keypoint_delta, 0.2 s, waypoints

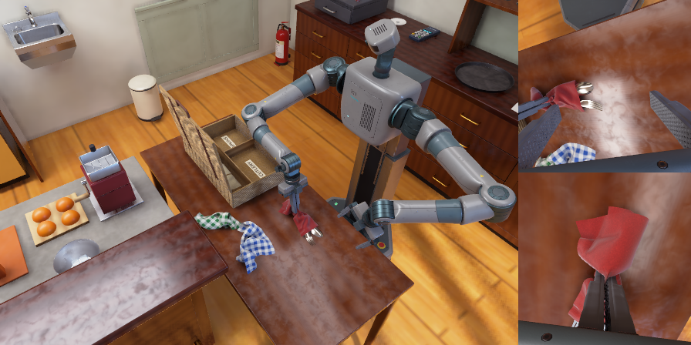R 149 1360 1093, 12 98 -18, 82 0 57, 3. L 338 1218 872, -21 91 36, 45 42 -79, 127. Base. Camera 1403, -1 71 70, 100 1 0

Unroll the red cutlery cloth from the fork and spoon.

R512513482492503521485503516 L505496492503502496499498503 B500500500
